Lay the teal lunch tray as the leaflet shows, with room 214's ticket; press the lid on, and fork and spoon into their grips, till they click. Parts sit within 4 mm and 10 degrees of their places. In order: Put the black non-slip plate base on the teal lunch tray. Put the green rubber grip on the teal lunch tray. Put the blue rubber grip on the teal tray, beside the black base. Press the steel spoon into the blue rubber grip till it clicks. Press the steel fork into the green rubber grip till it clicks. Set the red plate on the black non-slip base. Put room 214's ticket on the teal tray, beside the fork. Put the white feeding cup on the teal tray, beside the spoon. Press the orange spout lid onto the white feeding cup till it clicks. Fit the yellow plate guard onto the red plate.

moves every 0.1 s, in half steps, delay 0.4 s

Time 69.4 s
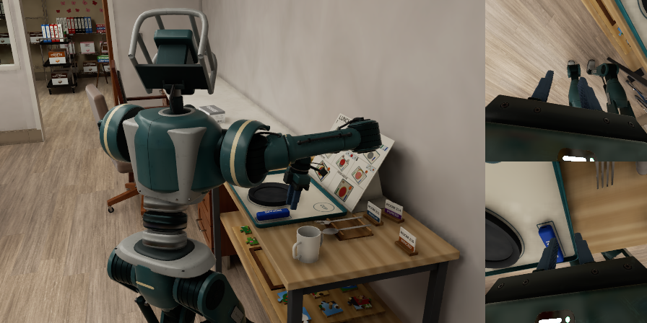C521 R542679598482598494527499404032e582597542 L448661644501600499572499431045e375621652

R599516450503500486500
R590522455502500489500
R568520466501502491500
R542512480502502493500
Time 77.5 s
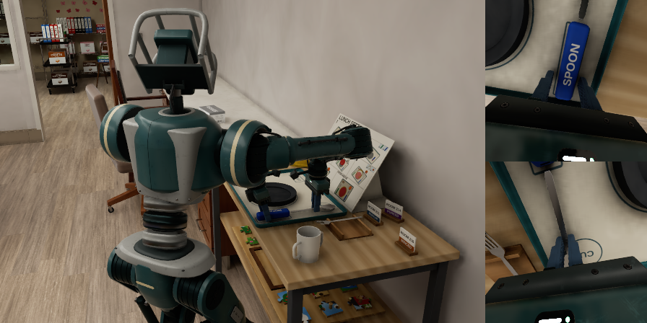C521 R564693618500600500473500596009e579605552 L518692607525597507527500404045e441640642

hold
hold
R497500499
R493500498
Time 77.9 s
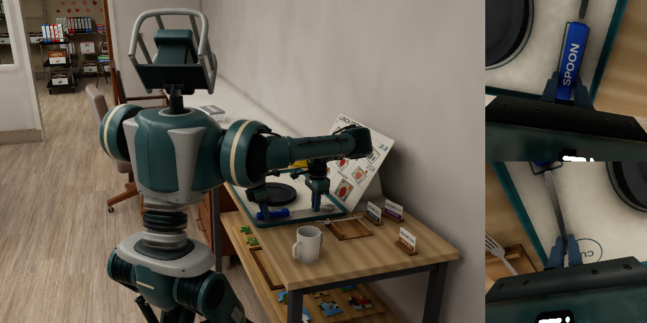C521 R565692618500600500473500596009e579605552 L518691607525596507527500404027e441640642

R489498498498500501500
R486498497
R489500498
R490500497
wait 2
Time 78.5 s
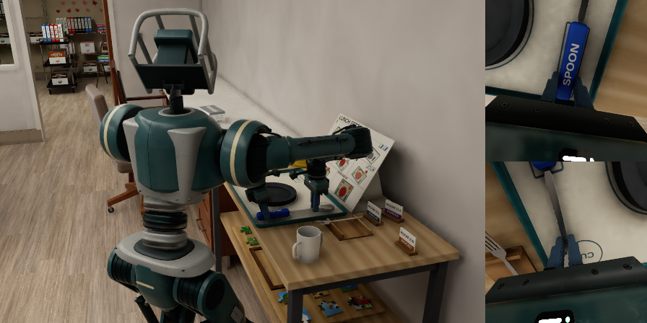C521 R563692618499600500473500596009e579605553 L518691607525596507527500404026e441640642

R500500500
hold
hold
R493500498
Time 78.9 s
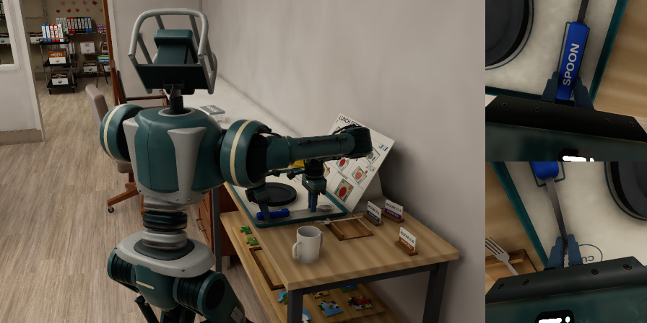C521 R561692617499600499473500596009e579605553 L518691607525596507527500404026e441640642

R485500495
R474500493
R464500490
R456500487
R452500486
R454500485
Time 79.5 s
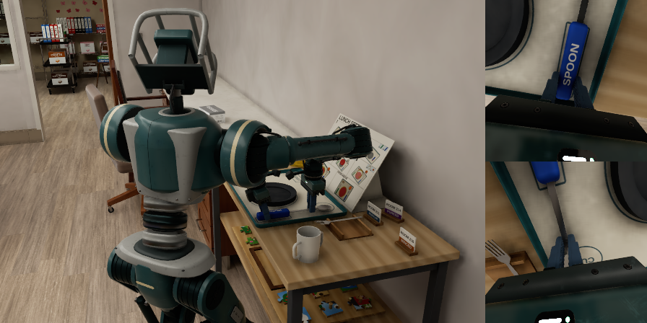C521 R560692617499600499473500596009e579605553 L518691607525596507527500404026e441640642

R458500486 L503500501
R465500487 L505500502
R475500490 L508500503
R485500495 L508500503
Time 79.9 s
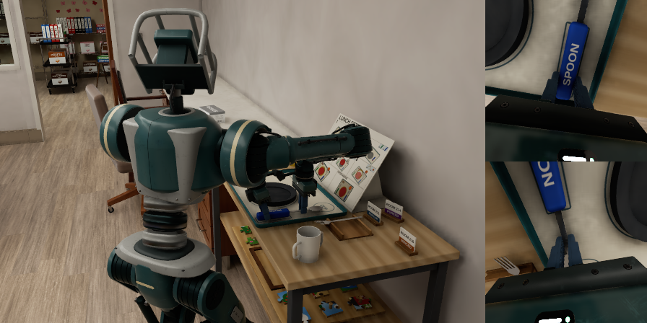C521 R551692614499600500474500596009e579605553 L518691607525596507527500404026e441640642

R483500496 L510500505
hold
R483500496
hold
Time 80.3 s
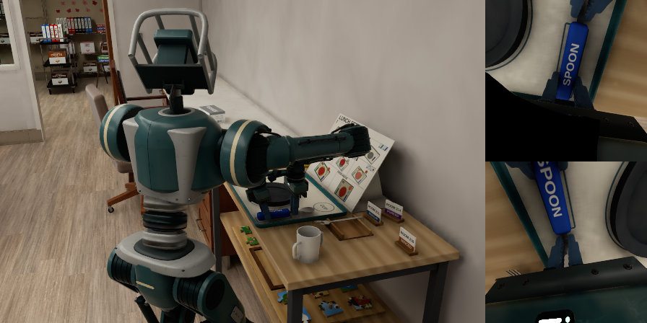C521 R544692612500600500474500597009e579605555 L519691607525597507526500403027e441640642

hold
R486500497
R490500497 L506500504
R495500498 L503500503
R500500500 L499502503
R503500501 L496502501
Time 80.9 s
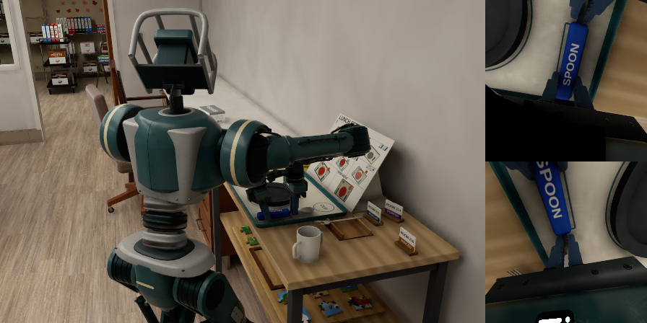C521 R544692612501600500474500597009e579605555 L519691607525597507526500403027e441640642

R504500500 L496500500
L496500500
hold
R507500502
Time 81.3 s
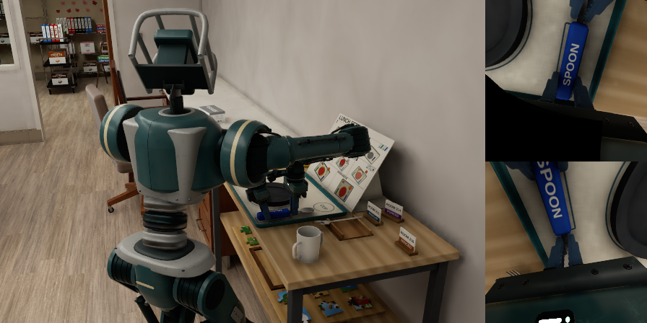C521 R544692612499600499473500596009e579605555 L519691607525597506526500403027e441640642

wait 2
R504500500
Le501492504
R502500499 L498500501
R502500499499502498516 L498500501500498500519
hold
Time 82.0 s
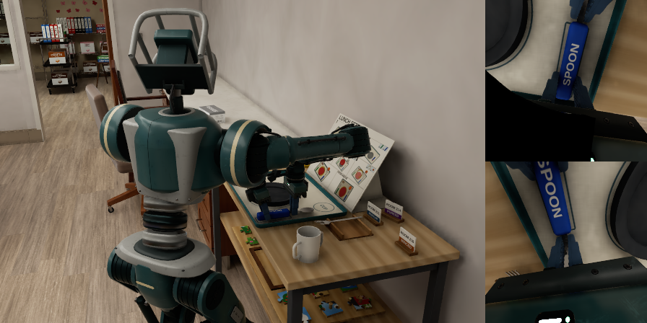C521 R544692612499600499473500596009e579605555 L519691607525597507526500404027e441640642

L500500500
hold
hold
hold
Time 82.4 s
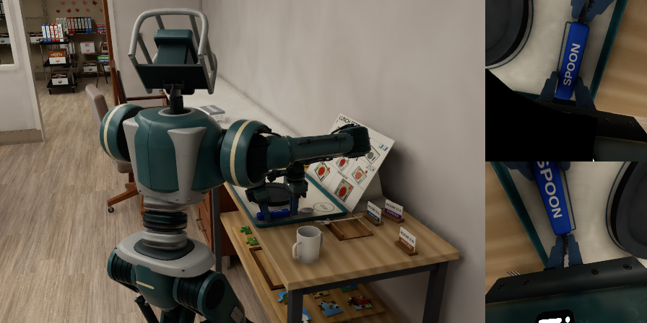C521 R544693612499600499474501597013e579605555 L518691607525597507527500404035e441639643

R500490500500496500500e502488499 L500494500
R504478499500490500500 L498488501
R511466494500474500500 L496478501
R517460489500456500500 L493470503
R525460486500440500500 L485462510499500503500
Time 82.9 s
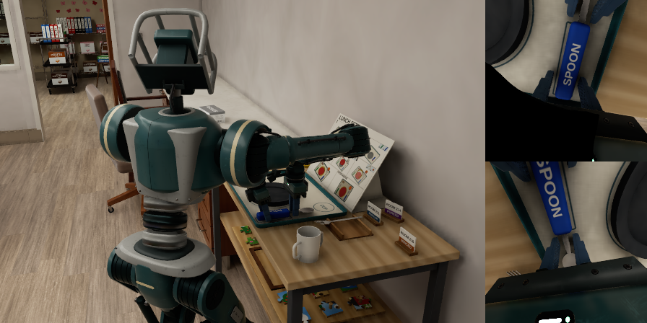C521 R544692612500600499474501597025e579604555 L518691607525597507527500404046e441639643

R526470484501430502507 L474458521500500504500
R528482483501424502500 L461458532500500504500
R530490484502424499500e506488470 L450462542498500507500
R530494484502424499500 L442464550498500507500
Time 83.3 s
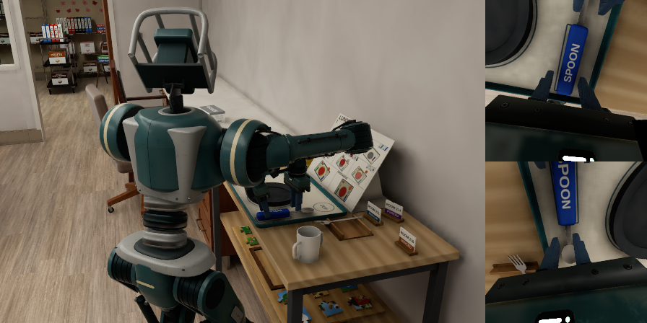C521 R546686611500600499456501590025e580601552 L518687607525596507527500404046e441637644

R530494482500424500500 L439466553498500507500
R530494482500424500500 L437466554497500510500e436468528
R530496482500424500500 L435468554497500510500
R528498483500424500500 L437466554498500507500
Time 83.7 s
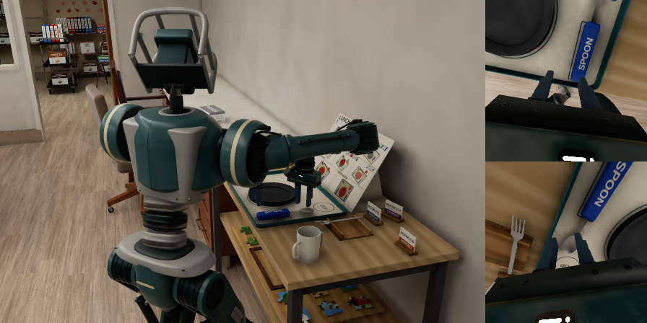C521 R552681607499600500416500554032e581598545 L509678614522597506527500404046e434633649

R528498483500424500500 L436470552497500508500
R530496484500422500500 L435470554497500510500
R530496484500422500500 L434474557499500509500
R530500482500422500500 L432480558499500509500
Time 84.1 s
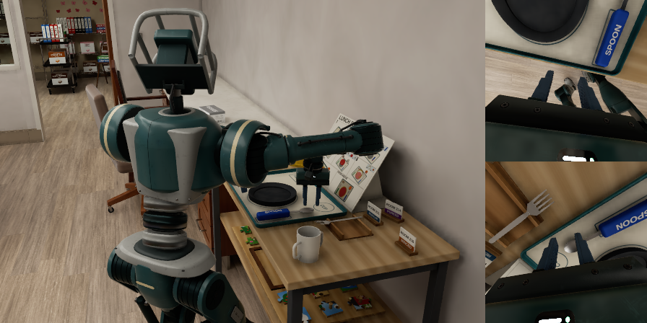C521 R559680604499600500400499499032e583598538 L495670625516599504527500404046e420627656

R530502482502424499500e500500478 L433484555497500510500
R530504482502424499500e500498478 L432488558497500510500
R530504482499424498500e500500478 L432492558499500509500
R530508482499424498500e500504483 L436496552498500507500
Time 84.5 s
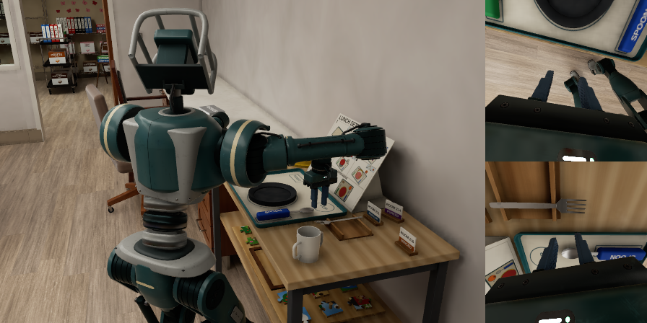C521 R565679600499600500417499445032e583599532 L481664637511599503527500404046e405623658

R530508482500424500500e499502481 L443496547498500507500
R528508483500428500500 L458498537498500507500
R525508486500434500500 L473500525
R520506490500450500500 L485498512
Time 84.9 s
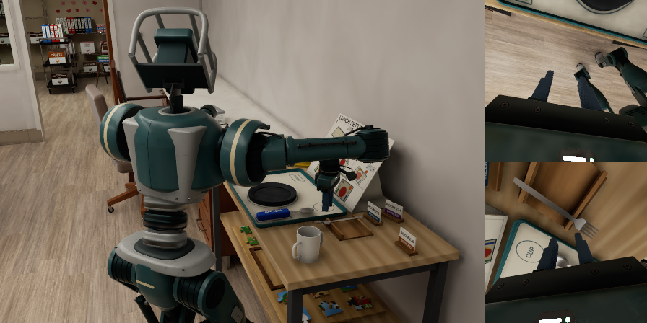C521 R571680596500600500459500409032e583599527 L466661649505600501527500404046e391619658

R512504493499468498500 L493500505
R507502495499484498500
hold
R500500500
